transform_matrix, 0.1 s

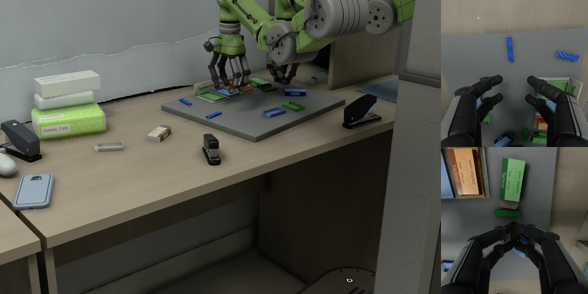R 468 -175 66, 0 0 -100, -4 -100 0, 0, tips 18 -8 145, 18 6 145, -18 7 145, -18 -10 146. L 480 60 92, 0 0 -100, 100 -9 0, 41, tips 18 29 147, 18 -28 147, -18 -28 147, -18 28 146. Base. Camera -645 1334 625, 62 -68 -39, -74 -67 1
right matrix: 0.999 -0.040 0.005 0.468 -0.040 -0.999 0.001 -0.175 0.005 -0.001 -1.000 0.066; gripper: 0.000; thumb: 0.018 -0.008 0.145; index: 0.018 0.006 0.145; middle: -0.018 0.007 0.145; ring: -0.018 -0.010 0.146
left matrix: 0.088 0.996 0.001 0.480 0.996 -0.088 0.003 0.060 0.003 0.000 -1.000 0.092; gripper: 0.041; thumb: 0.018 0.029 0.147; index: 0.018 -0.028 0.147; middle: -0.018 -0.028 0.147; ring: -0.018 0.028 0.146
base: 0.000 0.000 0.000

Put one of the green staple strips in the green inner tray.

right matrix: 0.997 -0.082 -0.001 0.427 -0.082 -0.997 0.001 -0.143 -0.002 -0.001 -1.000 0.066; thumb: 0.018 -0.004 0.143; index: 0.018 -0.002 0.141; middle: -0.018 -0.001 0.141; ring: -0.018 0.001 0.141
left matrix: 0.088 0.996 0.001 0.480 0.996 -0.088 0.004 0.060 0.004 0.001 -1.000 0.091; thumb: 0.018 0.028 0.146; index: 0.018 -0.028 0.146; ring: -0.018 0.027 0.146
